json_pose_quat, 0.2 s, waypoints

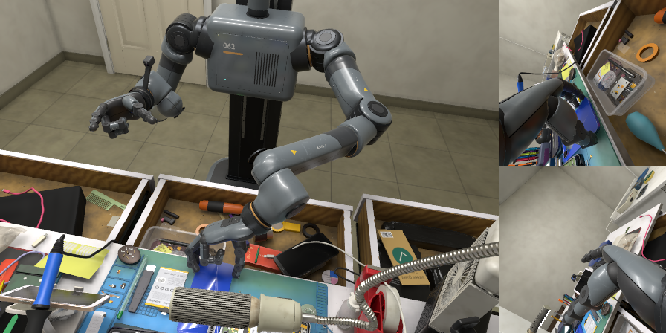R 549 -204 325, 81 58 8, 58 -81 0, 71, tips 17 -13 122, 29 105 124, 6 44 75, -13 40 67. L 723 41 133, 43 -5 -90, 1 100 -5, 68, tips 16 -5 124, 28 -92 125, 6 -86 125, -13 -40 62. Camera 1086 138 767, -73 -9 -68, -17 98 6
{"right": {"position": [0.549, -0.204, 0.325], "rotation": [0.223, -0.645, -0.208, -0.701], "gripper": 0.071, "thumb": [0.017, -0.013, 0.122], "index": [0.029, 0.105, 0.124], "middle": [0.006, 0.044, 0.075], "ring": [-0.013, 0.040, 0.067]}, "left": {"position": [0.723, 0.041, 0.133], "rotation": [0.220, -0.002, 0.975, -0.027], "gripper": 0.068, "thumb": [0.016, -0.005, 0.124], "index": [0.028, -0.092, 0.125], "middle": [0.006, -0.086, 0.125], "ring": [-0.013, -0.040, 0.062]}}

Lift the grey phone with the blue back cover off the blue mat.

{"right": {"index": [0.029, 0.105, 0.123]}, "left": {"position": [0.719, 0.040, 0.132], "rotation": [0.219, -0.002, 0.975, -0.029], "gripper": 0.053, "thumb": [0.017, -0.010, 0.124], "index": [0.028, -0.089, 0.125], "middle": [0.006, -0.088, 0.125], "ring": [-0.013, -0.040, 0.059]}}
